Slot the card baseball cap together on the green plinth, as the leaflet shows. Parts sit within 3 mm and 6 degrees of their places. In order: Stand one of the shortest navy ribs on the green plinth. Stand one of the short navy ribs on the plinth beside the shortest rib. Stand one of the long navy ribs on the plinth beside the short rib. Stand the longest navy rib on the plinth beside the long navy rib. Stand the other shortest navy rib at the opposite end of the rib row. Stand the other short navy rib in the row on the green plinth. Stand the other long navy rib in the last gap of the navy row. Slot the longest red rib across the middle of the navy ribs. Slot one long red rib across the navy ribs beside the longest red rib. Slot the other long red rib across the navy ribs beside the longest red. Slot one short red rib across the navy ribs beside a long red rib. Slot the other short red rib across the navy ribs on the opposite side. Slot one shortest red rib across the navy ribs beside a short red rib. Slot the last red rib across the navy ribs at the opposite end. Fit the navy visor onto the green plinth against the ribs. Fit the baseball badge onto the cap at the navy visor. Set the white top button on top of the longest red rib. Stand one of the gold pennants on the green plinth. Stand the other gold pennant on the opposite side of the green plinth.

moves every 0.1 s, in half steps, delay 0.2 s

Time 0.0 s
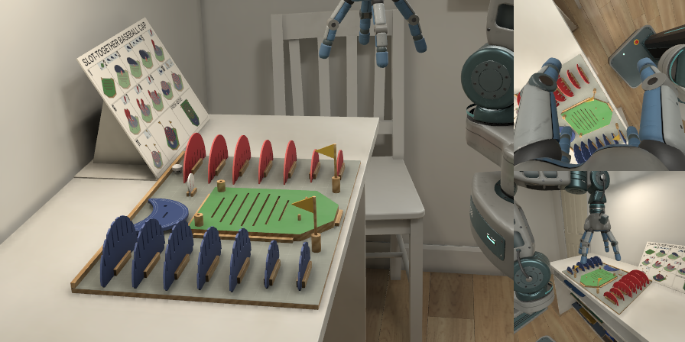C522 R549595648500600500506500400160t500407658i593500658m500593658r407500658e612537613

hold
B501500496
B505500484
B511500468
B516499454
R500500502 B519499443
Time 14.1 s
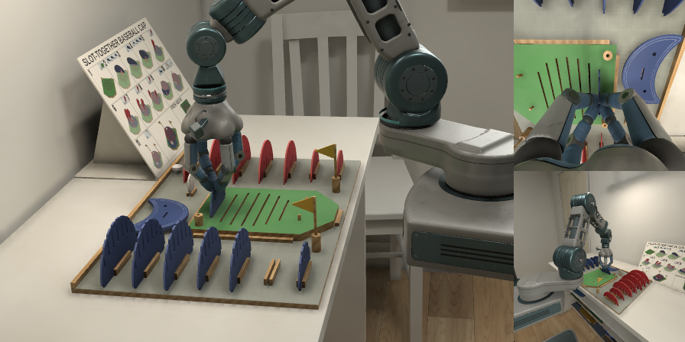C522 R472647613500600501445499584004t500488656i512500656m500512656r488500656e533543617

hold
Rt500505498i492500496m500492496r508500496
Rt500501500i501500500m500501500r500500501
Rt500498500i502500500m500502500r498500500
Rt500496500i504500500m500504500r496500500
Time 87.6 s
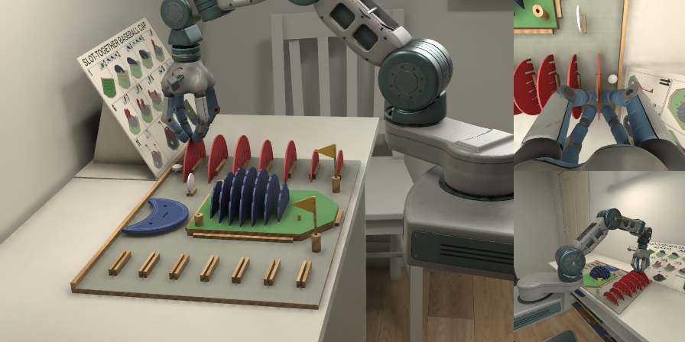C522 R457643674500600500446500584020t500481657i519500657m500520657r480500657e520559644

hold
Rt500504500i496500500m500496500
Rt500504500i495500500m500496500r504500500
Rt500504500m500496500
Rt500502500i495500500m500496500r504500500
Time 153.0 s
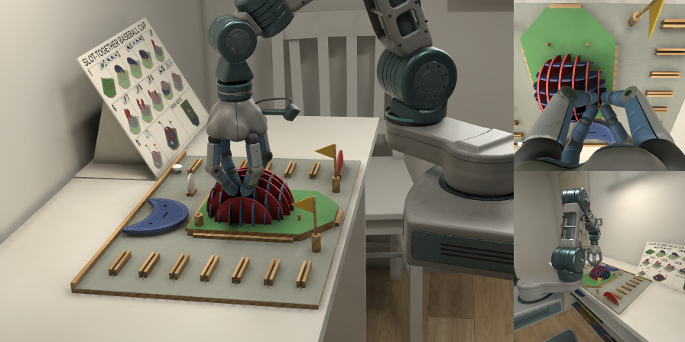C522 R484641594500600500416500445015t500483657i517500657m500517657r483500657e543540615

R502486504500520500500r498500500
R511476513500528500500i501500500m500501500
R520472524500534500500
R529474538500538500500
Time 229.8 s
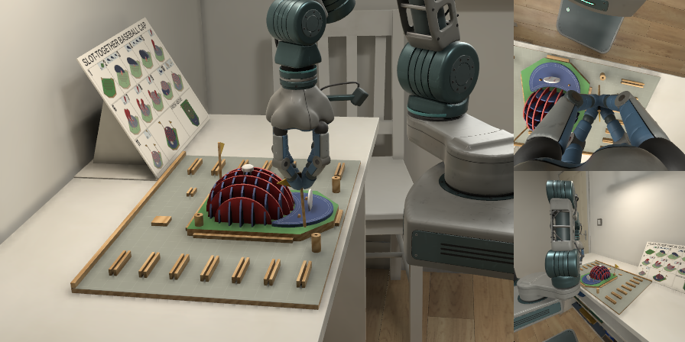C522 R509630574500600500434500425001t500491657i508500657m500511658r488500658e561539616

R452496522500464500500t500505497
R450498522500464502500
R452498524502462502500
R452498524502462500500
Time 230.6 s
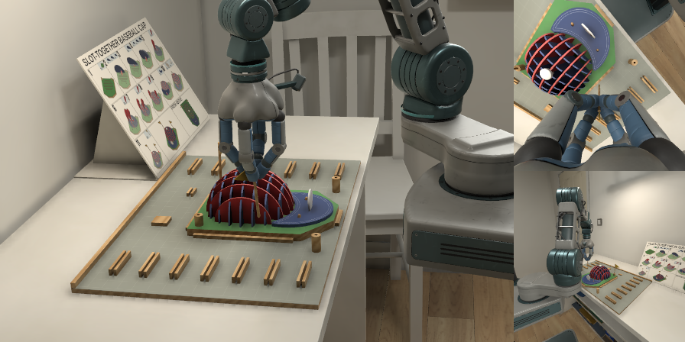C522 R488629583500600500483500401000t500492656i508500657m500511658r489500658e548542614

R452498522500462500500
R454498520500462502500
R459500519500464502500e476518502
R463500519500464502500
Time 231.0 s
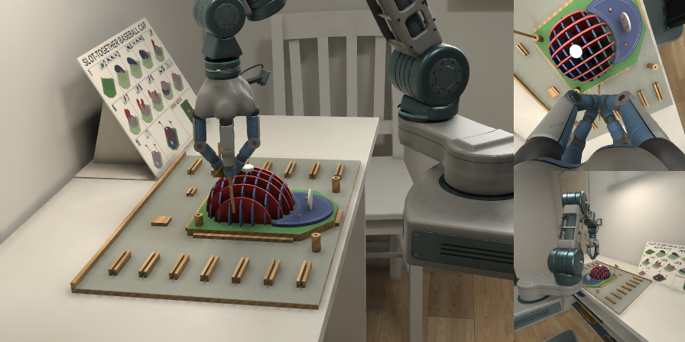C522 R478629588501600500511500401000t500492656i508500657m500511658r489500658e541544614

R467500517500464502500i491500495m499486493r515500492
R469500513500464500500
R473500512500466500500
R477500512500472502500
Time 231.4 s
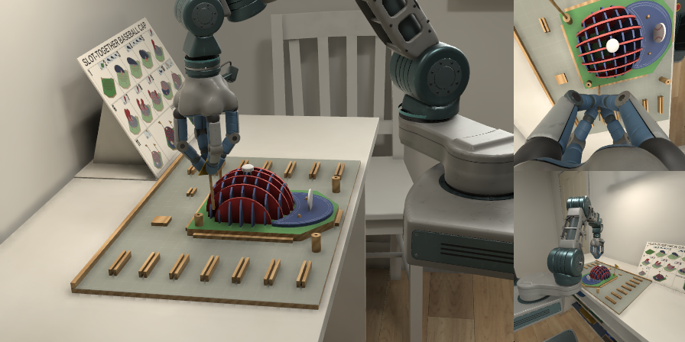C522 R470629592500600500538500407000t500492656i508500657m500511658r489500658e536547614

R483502507500482502500
R486506505500492500500
R492506505
hold
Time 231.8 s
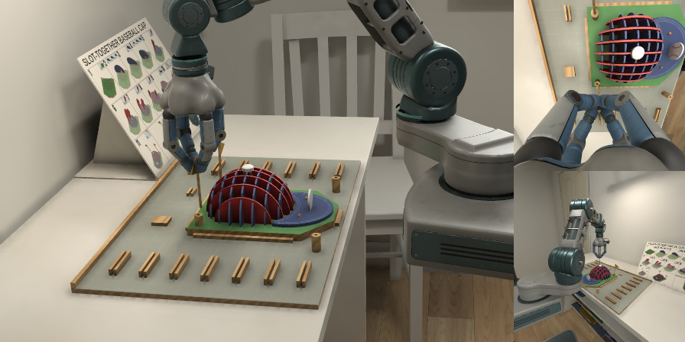C522 R465630594500600499554500416000t500492656i508500657m500511658r488500658e532549614

hold
R500500500t500504498m499486492r515500491
hold
R500502500
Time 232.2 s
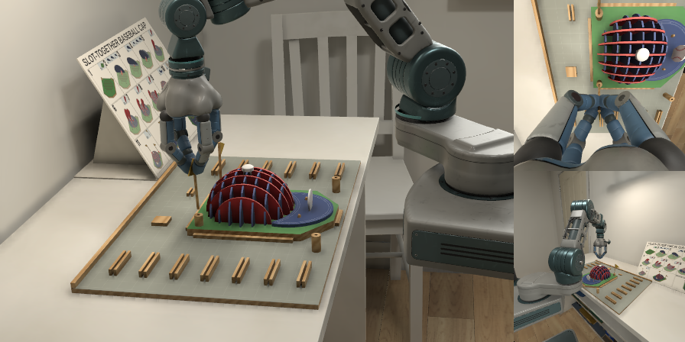C522 R464630594500600499554500416000t500492656i508500657m500511658r488500658e532549614

R500504500
R500504500
hold
hold
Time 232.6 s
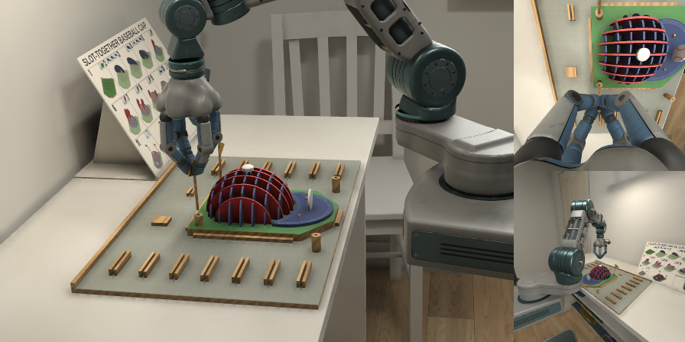C522 R464631594500600500554500416000t500491656i508500657m500511658r489500657e532549614

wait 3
Ri492500496m499486492r516500491
hold
hold
R502504498
R501506494
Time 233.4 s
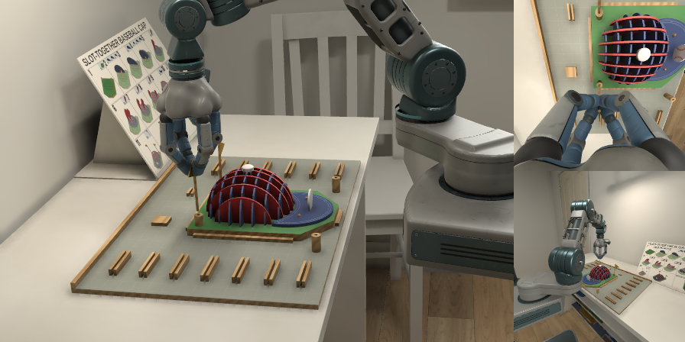C522 R464631594500600500554500416000t500491657i508500657m500511658r489500657e532549614

hold
hold
hold
Rm499485491
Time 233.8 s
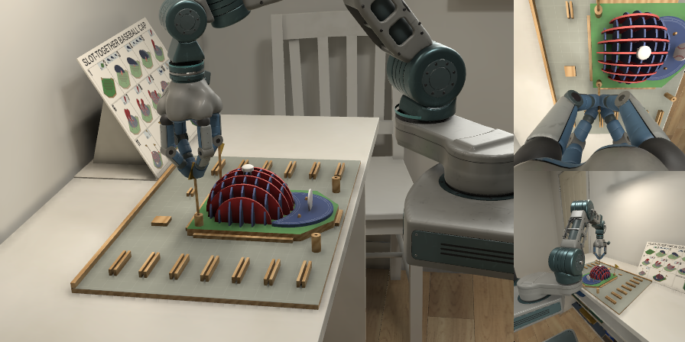C522 R465632594500600500554500416000t500491657i508500657m500511657r489500657e532549614

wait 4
R500502502
hold
R500502500
R500504500
R500506500
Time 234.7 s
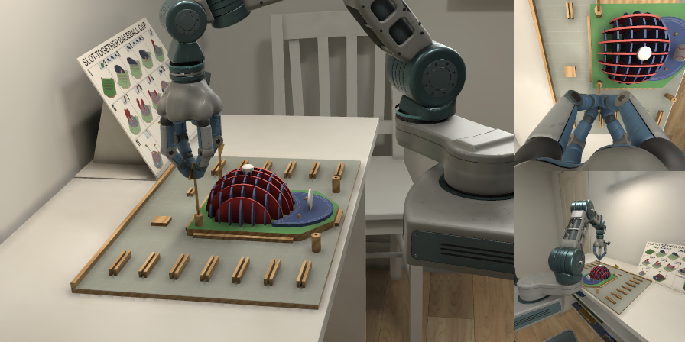C522 R465632594500600499554500416000t500491657i508500657m500511657r489500657e532549614

R500508500
R502510500
hold
hold
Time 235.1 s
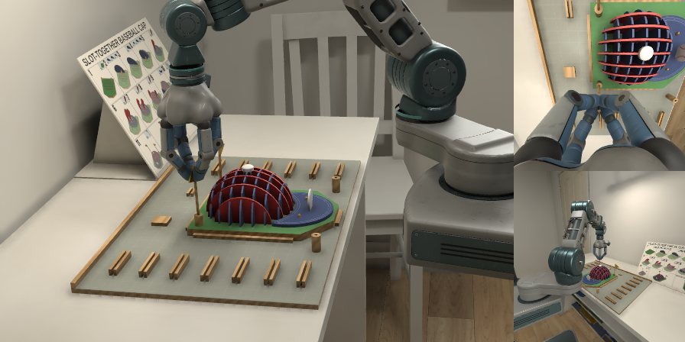C522 R465634594500600500554500416000t500491657i508500657m500511657r489500657e531550614

hold
R498504500i492499496m499485491r516499490
R500508502498502500500
R500510504496504500500i492499496m499485491r516499490
R501510506496504500500t500502499i495499497m499489494r512499494
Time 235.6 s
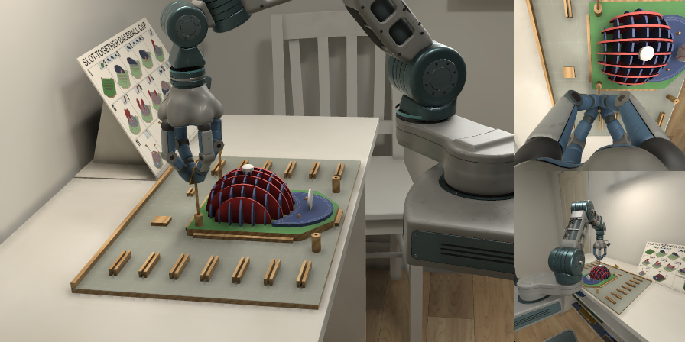C522 R465635594500600499554499416000t500491657i508500657m500511657r489500657e531550614

R500512504496502500500i495499497m499489494r512499494
R500512502496502500500i496499498m499492495r509499495
Rt500501499i499500499m500497498r503500498
Rt500499500i501500500m500501500r499500500
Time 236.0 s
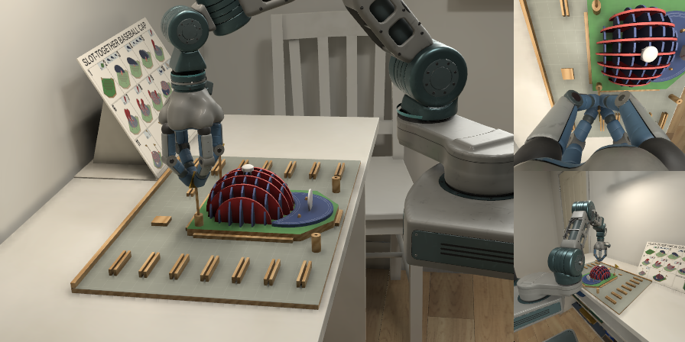C522 R465637595500600496552497415001t500491657i508500657m500511657r488500657e531550615

Rt500497500i503500500m500503500r497500500
Rt500495500i505500500m500504500r495500500
Rt500488500i514500500m500513499r487500499
Rt500489500
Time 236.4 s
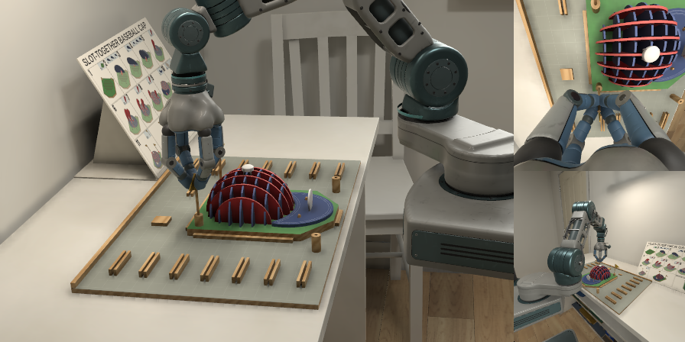C522 R465637595500600496551497414005t500489657i510500657m500514658r486500658e531550616

Rt500492501m500507500r494500500
hold
hold
Rt500499500r501500500
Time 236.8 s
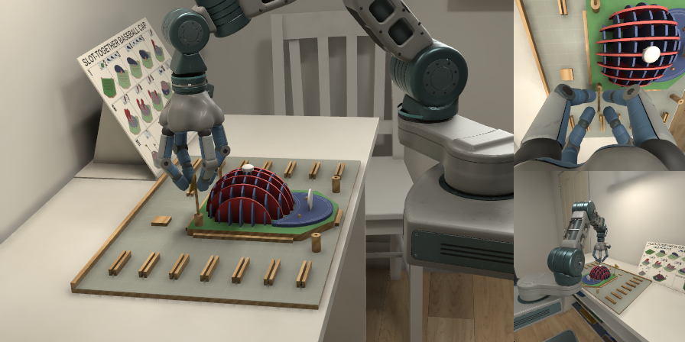C522 R465637595500600496551497414028t500477657i523500657m500524657r475500657e531550616

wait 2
R500496502
R500490502
R500482500
R500478498
R500474500
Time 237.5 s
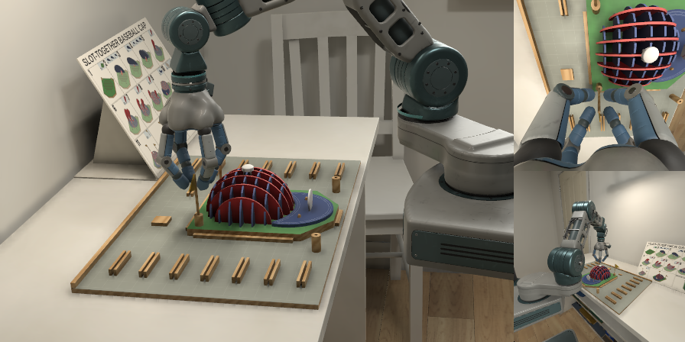C522 R465636595500600496551497414028t500476657i523500657m500524657r476500657e532550616

R502470500t500494500i507500500m500506500r494500500
R502460500t500484500i516500500m500516500r484500500
R504452498
R510444497m500510500r490500500
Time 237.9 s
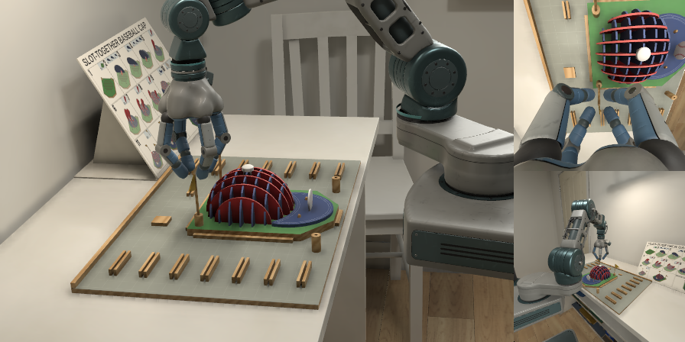C522 R465630595500600496551497414034t500473657i526500657m500527657r473500657e533548616

R518440496
R526442494
R532448493500500500500
R532460493
